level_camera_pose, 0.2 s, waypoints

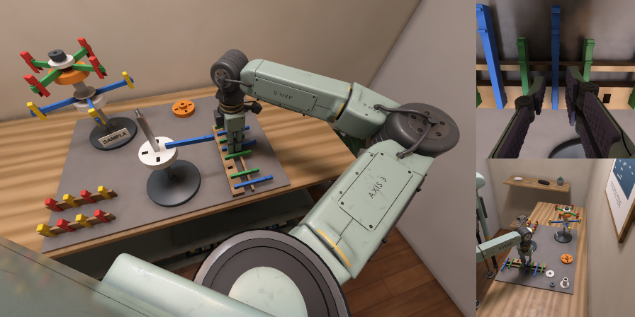R -18 479 413, 0 100 0, 29 0 -96, 24. Base. Camera 538, 0 81 59, 100 0 0
R496620353500600500529500404024 B500500500

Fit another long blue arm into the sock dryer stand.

R496621353500600500529500404024
